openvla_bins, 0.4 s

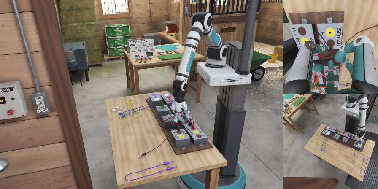R 239 172 1365, 5 91 42, -73 -25 64, 44, tips 0 -28 145, 26 -8 108, 18 25 147, -18 25 146, -25 -9 108. Base. Camera 891, -5 -91 -42

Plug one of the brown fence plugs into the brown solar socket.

129 142 135 128 128 128 72 128 128 128 128 128 128 128 128 128 128 128 128 128 128 128 128 128 128
